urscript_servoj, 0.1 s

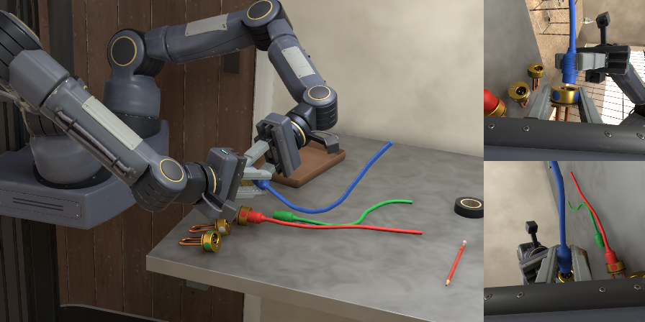R joints 72 37 46 103 44 52 -32, 492 -285 949, 54 80 -25, -21 -15 -96, 20. L joints -10 74 37 62 19 58 -11, 457 -253 944, -42 -83 -36, -21 -30 93, 37. Torso joints 458. Camera 780 -1534 1527, -23 89 -39, 96 27 4
servoj([1.2535, 0.6446, 0.7953, 1.7954, 0.7745, 0.9159, -0.5534]) # right
rq_move(208) # right
servoj([-0.1796, 1.2872, 0.6439, 1.0818, 0.3230, 1.0104, -0.1879]) # left
rq_move(169) # left
set_torso([0.458])

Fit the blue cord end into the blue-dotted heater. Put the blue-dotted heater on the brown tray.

servoj([1.2677, 0.6360, 0.8031, 1.8217, 0.7832, 0.9096, -0.5705]) # right
rq_move(255) # right
rq_move(254) # left
